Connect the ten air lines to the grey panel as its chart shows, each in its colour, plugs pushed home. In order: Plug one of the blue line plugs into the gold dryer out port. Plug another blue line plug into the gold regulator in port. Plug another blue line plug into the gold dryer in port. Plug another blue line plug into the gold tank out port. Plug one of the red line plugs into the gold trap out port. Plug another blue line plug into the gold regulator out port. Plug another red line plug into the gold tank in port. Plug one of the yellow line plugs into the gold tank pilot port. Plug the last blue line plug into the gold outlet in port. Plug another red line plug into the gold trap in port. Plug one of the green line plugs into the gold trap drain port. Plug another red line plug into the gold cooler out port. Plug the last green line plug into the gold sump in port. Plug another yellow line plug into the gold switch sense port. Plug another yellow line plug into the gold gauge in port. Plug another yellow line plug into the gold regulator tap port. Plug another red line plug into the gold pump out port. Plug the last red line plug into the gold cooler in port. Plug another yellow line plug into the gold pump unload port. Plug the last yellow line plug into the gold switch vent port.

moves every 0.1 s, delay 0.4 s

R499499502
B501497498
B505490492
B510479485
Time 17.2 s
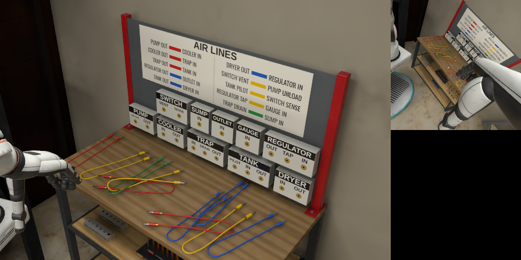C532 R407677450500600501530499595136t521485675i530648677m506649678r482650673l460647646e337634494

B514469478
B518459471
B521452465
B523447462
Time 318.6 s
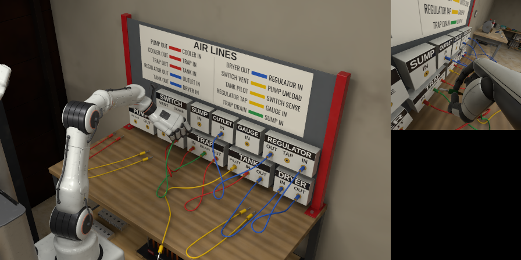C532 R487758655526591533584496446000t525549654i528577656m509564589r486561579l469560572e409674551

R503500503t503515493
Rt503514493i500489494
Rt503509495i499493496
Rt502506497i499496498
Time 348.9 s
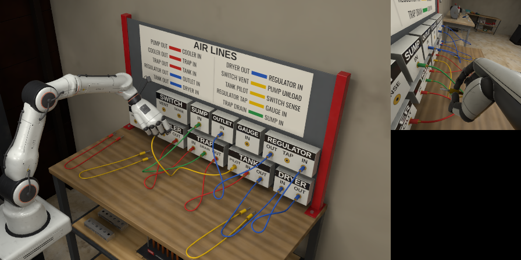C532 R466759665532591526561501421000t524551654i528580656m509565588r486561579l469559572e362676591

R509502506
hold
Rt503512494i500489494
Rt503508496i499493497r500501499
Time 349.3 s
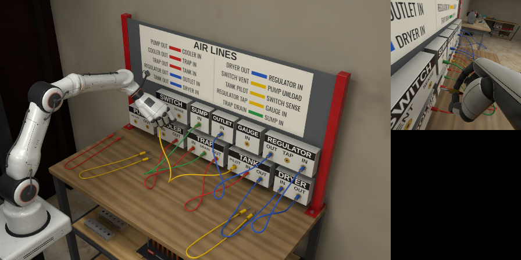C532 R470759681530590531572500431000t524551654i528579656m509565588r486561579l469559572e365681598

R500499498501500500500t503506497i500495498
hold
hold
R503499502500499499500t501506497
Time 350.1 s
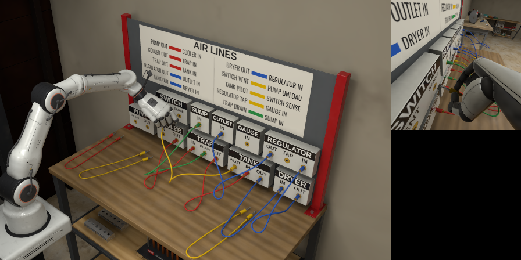C532 R472759683531589533572501431000t526551654i526580657m509565588r486561579l469559572e366682599

R504499504
R502499503
Ri501494497
Rt501508497i501492496
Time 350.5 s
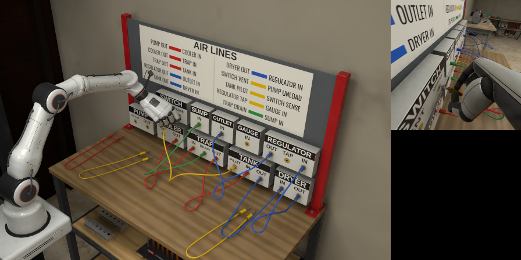C532 R475759686531588536574501433000t526551654i526580657m509565588r486561579l469559572e367682600

Rt501509496i501491495
R500499500t501511495i502489494
Rt502512494i503488493
Rt502514493i503486492
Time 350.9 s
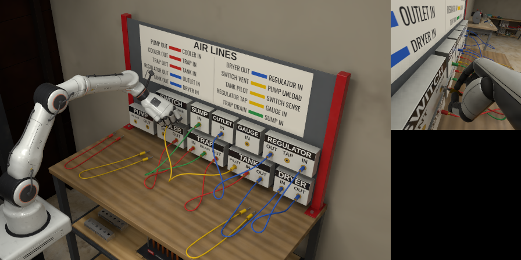C532 R476759687532588536574501433000t525551654i526580657m509565588r486561579l469559572e368683601

R498499497
R496499495500498500500
R495499494501492499500t501512494i502488493
R497498496502487499500t501510495i502490494
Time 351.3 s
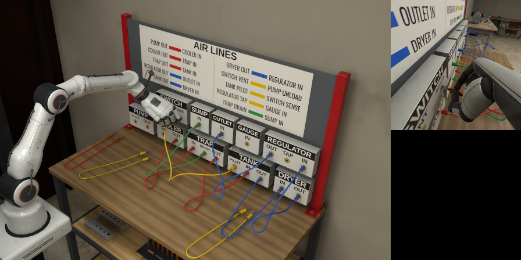C532 R476759687532588536574501433000t525551654i526580657m509565588r486561579l469559572e368683601

R499498498501490500500t501511495i502489494
R502499501500496500500t501513494i502487493
R503500503
R503499504t501510496i501490495
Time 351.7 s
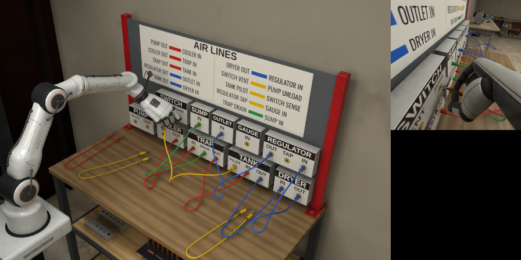C532 R475759686531587539578501437000t526551654i527580657m509565588r486561579l469559572e366681598

R502498502t500505498i500494497
hold
Rt501507497i501493496
Rt501506497i501494496
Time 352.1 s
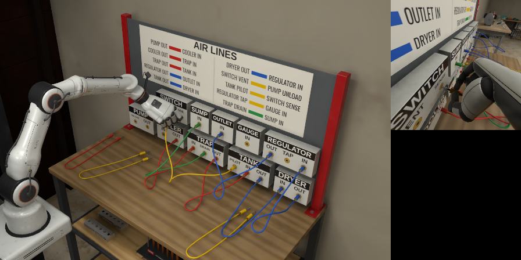C532 R475759687527587542583501445000t526551654i527580657m509565588r486561579l469559572e366679595

R500500500
R501499501i501494497
R503498503
R505498505t502507497i502492496
R505499506t503509496i502491495
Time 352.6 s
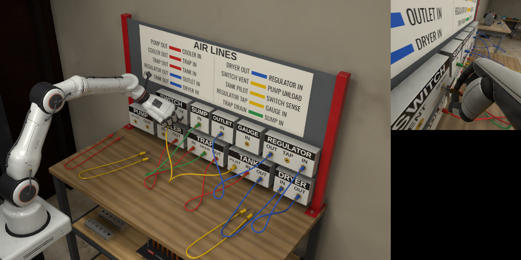C532 R476759687527587542583501444000t525551654i526580657m509565588r486561579l469559572e366680596

R503499503t503510496i502489494
R502499501t503511495i501488493
Rt504513494i502486492
hold
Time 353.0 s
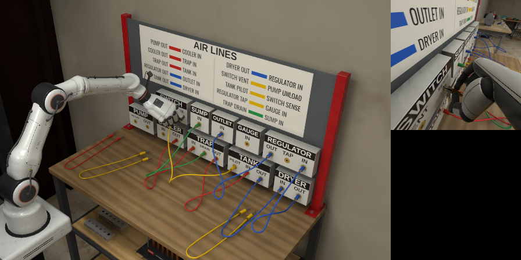C532 R477759689527587542583501444000t524551654i526580657m509565588r486561579l469559572e368681597

hold
R500498500
hold
Rt505517492i503482489
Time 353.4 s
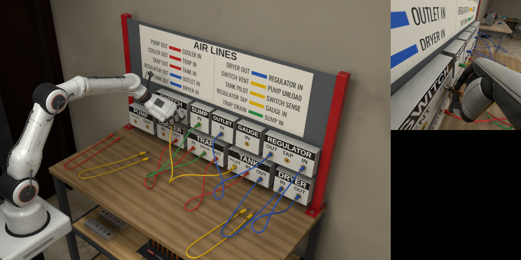C532 R478759689527587542583501444000t523551654i526580657m509565588r486561579l469559572e368682598

Rt505518491
R501498501i501481488
R501498502t503519491
R503498504t504515493i495486491
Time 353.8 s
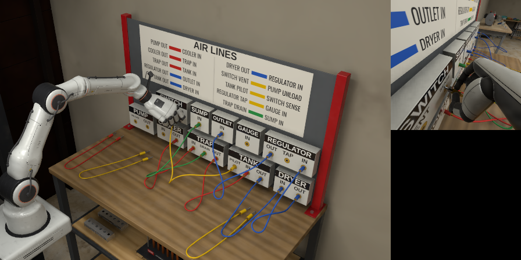C532 R478760689527587542583501444000t523551654i527580657m509565588r486561579l469559572e368682598

R505499507t508515493i502486491
R506499508t509517492i504484489
R506497508t509519491i504482488
R505496507t508518492i501481488
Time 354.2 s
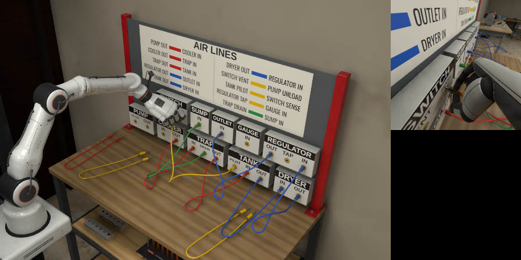C532 R479759690527587542583501444000t520551654i526579657m509565588r486561579l469559572e369682598

R506497509t505518491i498483489
R506500506i503481488
hold
hold
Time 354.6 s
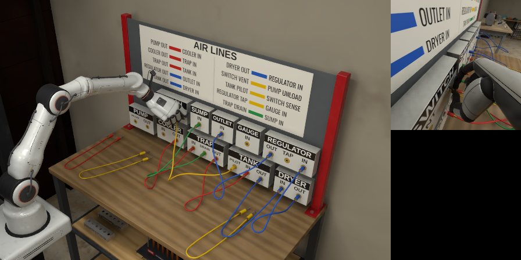C532 R481759693528586542583501444000t521552653i529580657m509565588r486561579l469559572e370684601

hold
hold
R502499501t503513494i503488493
R501498500t501503499i501497499
R501498500t500499500i500501500
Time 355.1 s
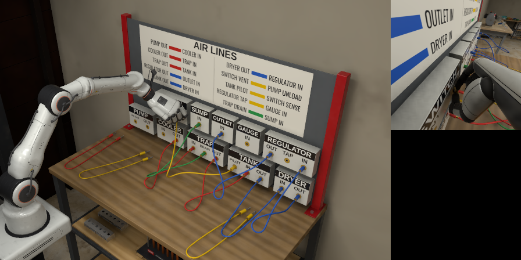C532 R481759694528586542583501444001t523550654i526580656m509565588r486561579l469559572e371686602

R501498500t500498500i499502500
Rt500498500i499503500
Rt500498500
Rt501495500i499509500m500499504r500499502l500499502
Rt502495501i499510501m500497510r500495505l501496504
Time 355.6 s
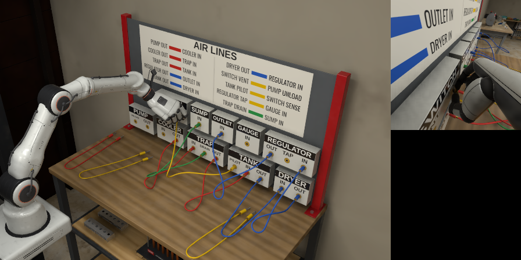C532 R481759694528587542583501444002t522549654i526580657m509565588r486561579l469559572e371685602

Rt502497500i499510501m500497510r500499507l501497507
Rt501501500m500499510r500499505l501499505
Ri499504501m500500507r500502506l501500503
Rt500502500m500501505r500501505l500501504
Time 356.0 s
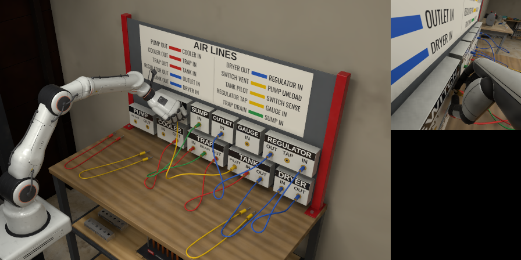C532 R482759694527587542583501444007t522545654i526583656m509564589r486561579l469559572e371685602

Ri499501502m500500503r500500503l500501504
Rt500501500r500500503l500500502
Ri500500501r500499502l500500502
Ri500499501
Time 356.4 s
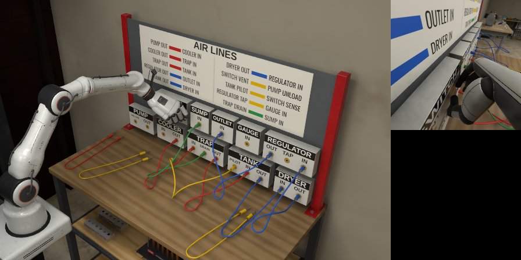C532 R482759694527587542583501444012t524543655i525591656m509561602r486559587l469556579e371685602

Rt500497500i500502501r500499501l501499502
R496495495t500495500i499505500r500499501
R491489487r500499501
R488484477499496502500i500502499
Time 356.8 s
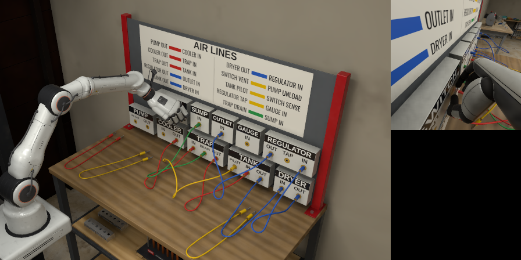C532 R482759694527587542583501444011t524544655i524591657m509561605r486559592l469557583e371685602

R488484469496491506500i500499500
R491489466495488508500i500498500
R494495468496487507500
R496500470496487507500
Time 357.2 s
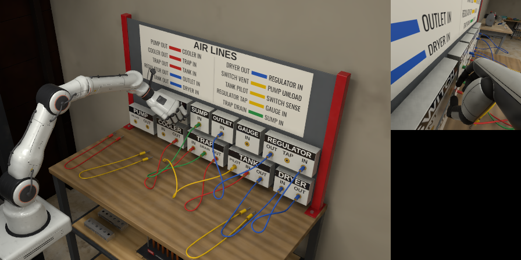C532 R480757692527587542583501444017t524540655i524595657m509561605r486558593l470556584e369683599

R497502472496487506500
R499503472497487505500
R499505472498488504500
R500506473498488503500
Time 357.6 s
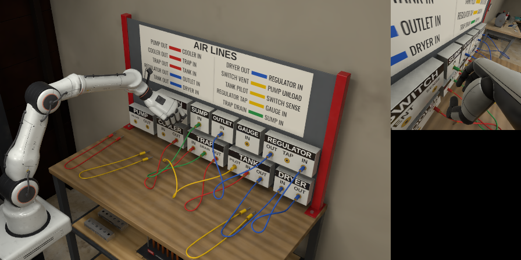C532 R475753678513591540591506458017t524539655i524594657m509561605r486558593l470556585e365676588

R500507474498488502500
R500508474499489502500
R499509474499489501500
R500509474499489500500
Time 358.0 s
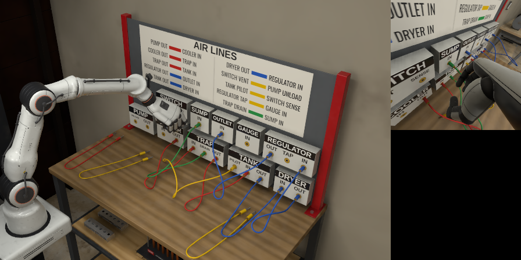C532 R474755667498593537596511476017t524539655i524594657m509561605r486558593l470556585e363673580

R500508475499490499500
R500510475499490499500
R500511476500490498500
R500510477500491497500
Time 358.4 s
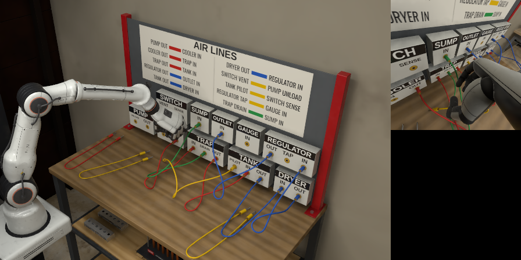C532 R473758657490593534599513491017t524539655i524594657m509561605r486558593l470556585e363671575

R499511477499491496500
R499512478499491496500
R499513479498492496500
R499514481498492495500
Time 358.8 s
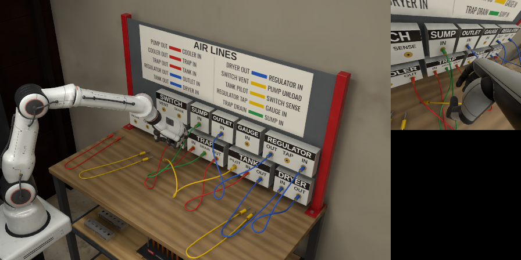C532 R474763645486594531599511509017t524539655i524594657m509561605r486558593l470556585e362671571

R498515484498492495500
R499517487498493496500
R499516493498495498500
R499511497
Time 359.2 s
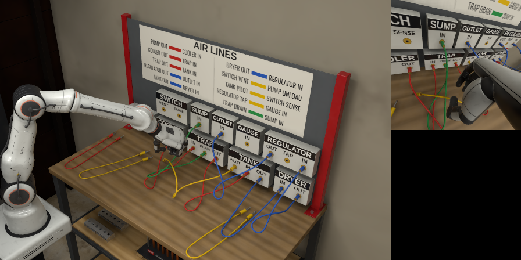C532 R474769635488595528597506522017t524539655i524594657m509561605r486558593l470556585e361670568

hold
R499500499
hold
hold
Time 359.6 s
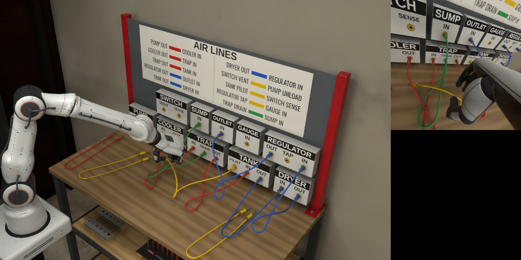C532 R474776630491597524595501533017t524539655i524594657m509561605r486558593l470556585e362670567

hold
R504507504500501499500t500503500i501496500
R507514508500502499500t500504500i501494500
R506518508499502500500t500504500
R504516504t500503500
R501515502500501499500t500499500
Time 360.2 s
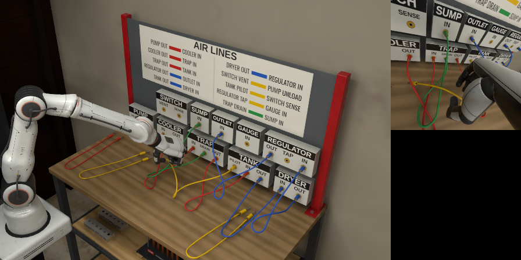C532 R474777630490597524595501533017t524539655i524594657m509561605r486558593l470556585e362670567

R499513500t500501499i500496498m500500499r500500499l500500499
R499507500t500501500i500500499m500501500r500500501l501500500
Ri500501500
Rl500500501
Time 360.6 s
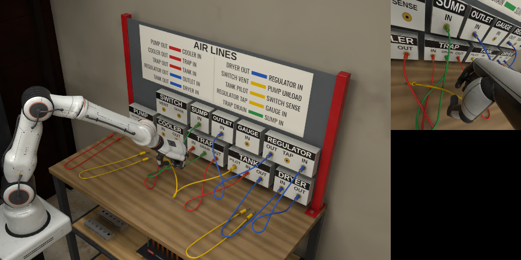C532 R476785633491597523595502531010t524544655i525588657m509561605r486558593l470556585e368672570

hold
Rt500503500i500497500
Rt500505500i500495500
Rt500505500
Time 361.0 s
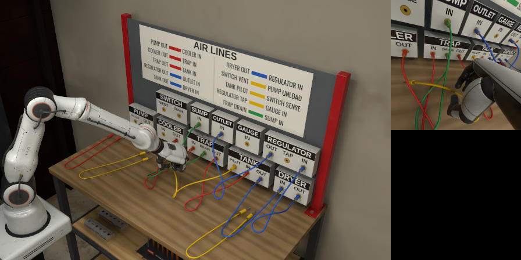C532 R477788633492597523595501530009t524545655i525588656m509562605r486557594l470555584e369673571

Ri501495500
Rt500503500i501495500
Ri501495500
Rt500503500i500495500
Rt500504500i500495500
